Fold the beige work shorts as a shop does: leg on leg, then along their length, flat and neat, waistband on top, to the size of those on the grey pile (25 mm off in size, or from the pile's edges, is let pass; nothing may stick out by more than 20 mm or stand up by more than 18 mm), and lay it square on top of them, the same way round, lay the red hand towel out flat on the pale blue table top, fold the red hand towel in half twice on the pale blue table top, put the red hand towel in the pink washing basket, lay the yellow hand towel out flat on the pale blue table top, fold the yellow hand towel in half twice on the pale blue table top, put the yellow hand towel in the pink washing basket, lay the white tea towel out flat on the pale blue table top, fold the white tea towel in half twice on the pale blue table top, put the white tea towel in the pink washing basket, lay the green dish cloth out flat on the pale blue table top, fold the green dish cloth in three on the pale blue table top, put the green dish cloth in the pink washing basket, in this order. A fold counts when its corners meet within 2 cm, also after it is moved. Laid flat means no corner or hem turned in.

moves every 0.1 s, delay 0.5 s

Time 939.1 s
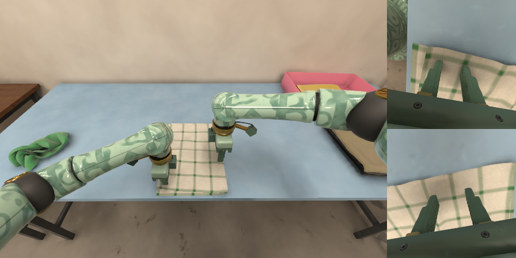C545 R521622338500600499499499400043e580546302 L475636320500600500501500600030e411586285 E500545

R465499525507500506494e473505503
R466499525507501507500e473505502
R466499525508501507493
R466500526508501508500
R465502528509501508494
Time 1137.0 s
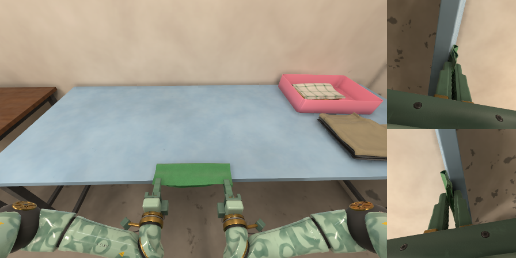C542 R529637328500513599500599487010e591593276 L468636327499512599500401512003e406593276 E500542

hold
R500497500501499500510
R500495500
hold
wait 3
R500499498
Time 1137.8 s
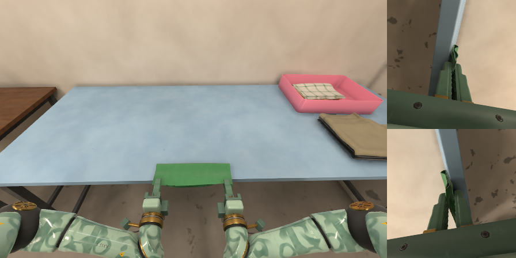C542 R529636328499512599500599488020e591593276 L468636327499512599500401512003e406593276 E500542

R500498496
R500498495
R500498496500501499500
R500499497
hold
hold
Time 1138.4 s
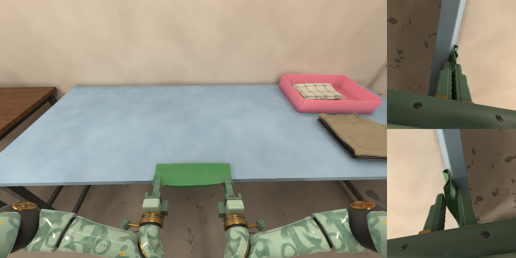C542 R529636327499512599500599488020e592593276 L468636327499512599500401512003e406593276 E500542

hold
R500499499501500500500
R500499498501499500503
R500499497502499500500
R501499497502500501500
R500499496502500501500
R500498496503500500504
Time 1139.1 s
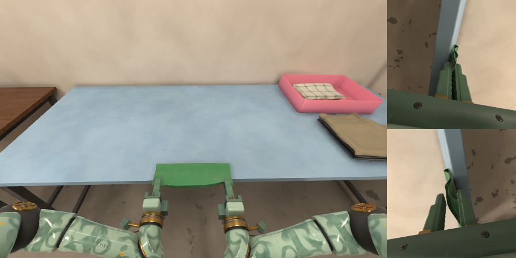C542 R529635326500512599501599488020e592593275 L468636327499512599500401512003e406593276 E500542

R500499496
R500500497501500500500
hold
hold
hold
